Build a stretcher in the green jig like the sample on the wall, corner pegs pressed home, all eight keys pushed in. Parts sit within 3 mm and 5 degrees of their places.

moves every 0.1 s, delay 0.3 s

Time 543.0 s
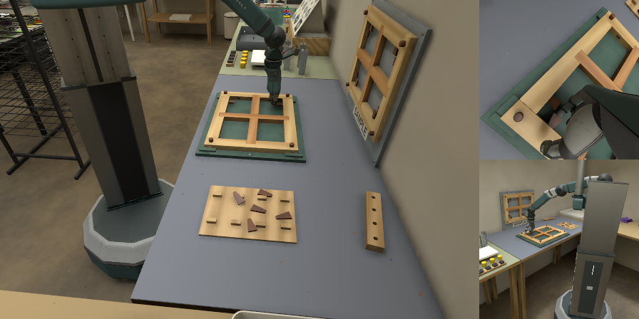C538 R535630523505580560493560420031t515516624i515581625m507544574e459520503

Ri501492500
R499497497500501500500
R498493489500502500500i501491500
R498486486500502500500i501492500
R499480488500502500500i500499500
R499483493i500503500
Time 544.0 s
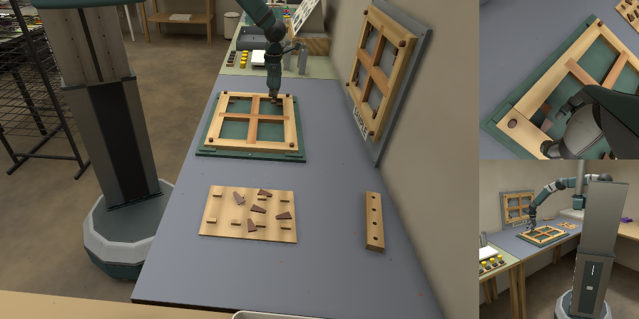C538 R534623518507580560490560421028t515516624i516574625m507544574e462507501

Rt500499501i500503501
Rt500492502i500511502
Rt500481501i500520500
Rt500475499i500524498
Rt500479497i500518497
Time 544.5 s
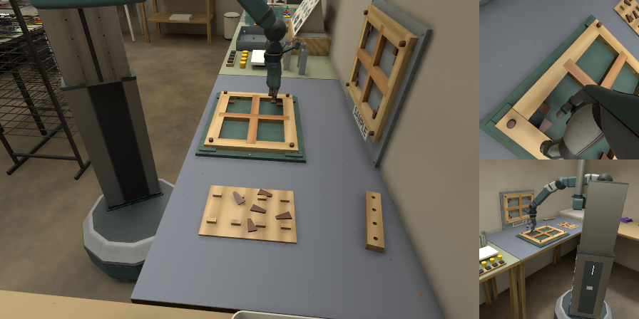C538 R535623518507580560490560421033t515514625i515581626m507544574e462507501

hold
hold
hold
R499490492500499498500t500504501i500498501
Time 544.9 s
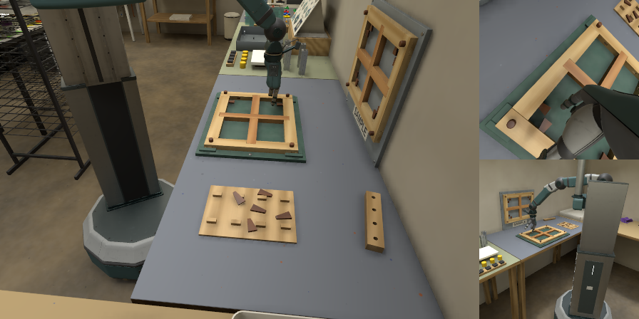C538 R535623518507580560490560421070t515489623i515605624m507544574e462507501

R498482481500497496500t500516501i500489502
R496485464500494494500t500516500i500489502
R493495449500492492500t500513497i500487499
R492500440499491491500t500509491i500490493
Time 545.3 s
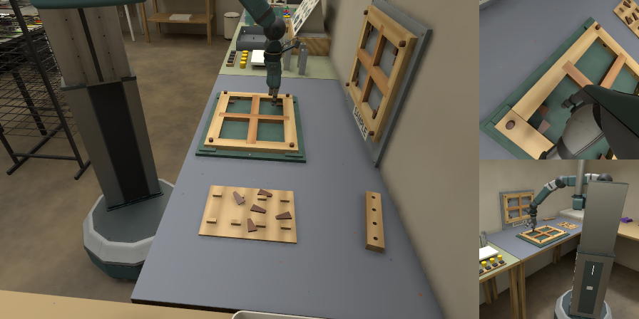C538 R534619515508580560493561421065t515493624i515602625m507544574e463500499

R492500438497490491500t500511484i500489488
R492500438496490490500t500509486i501489484
R492500437495491490500t500511490i501490488
R492500437494491491500t501511496i501490494
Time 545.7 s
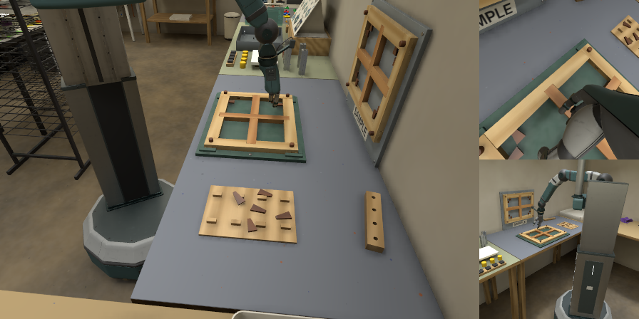C538 R531618491510580560511559420039t516511616i515585619m507544574e463490486

R492500437493491492500t501506499i500497499
R492500437491491492500t501506498i501493498m500500499
R492500437490491492500t500499500i501496500m499500500
R491500437489492493500t500499500
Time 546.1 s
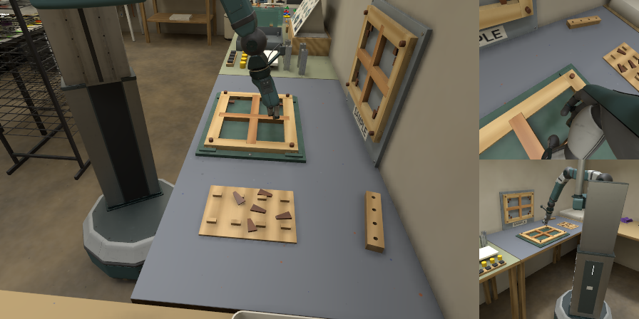C538 R527618468513583555528550418022t516522607i516573608m507544574e462487474

R491500437488492493500t500500501m500500501
R491500437487491494500t500507498i501492497m500500499
R491500437486491495500t502517494i503483492m500500497
R492500437486492496500t500501500i499501500m500500501
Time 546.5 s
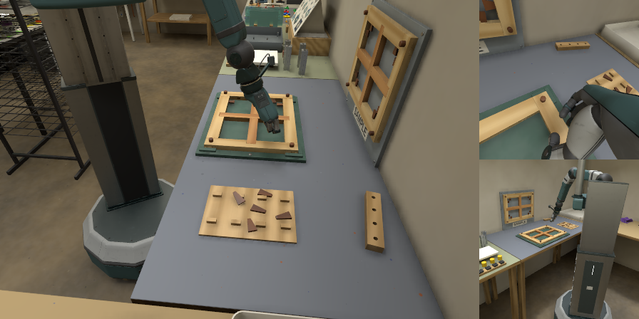C538 R523618438516589542545531416018t517523607i517569608m506544574e457487457

R492500438485492497500m500500501
R492507443486493498500m500500502
R492515452487494498500i499504501
R495522470492496499500t500498500
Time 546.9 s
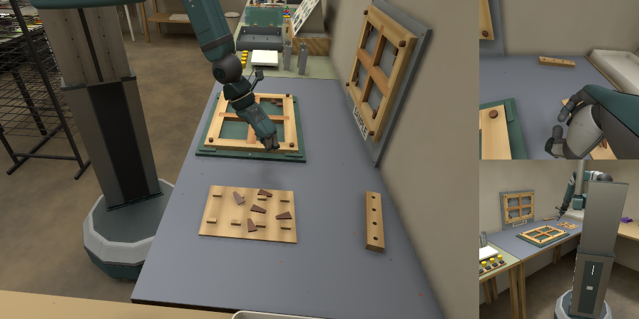C538 R519618412516596525557511419009t517530605i518564606m506544574e451491445

R497524486496498499500
R499516496
hold
hold
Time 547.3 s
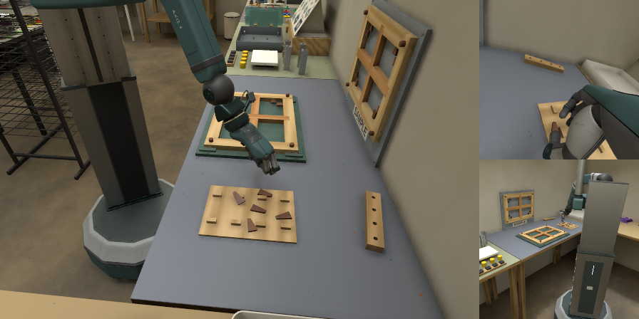C538 R516625398516598514562501421015t517526606i517568607m506544574e448500440

R499500500
B501500500
B510500500
B524500500
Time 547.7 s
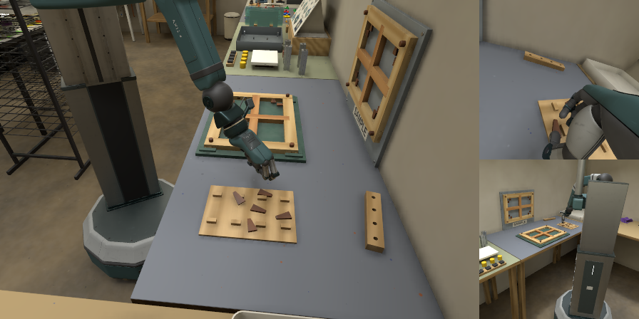C538 R516628397517598513562500422016t517525606i517568607m506544574e447504440

B540500500
B550500499
B552500499
B546500499
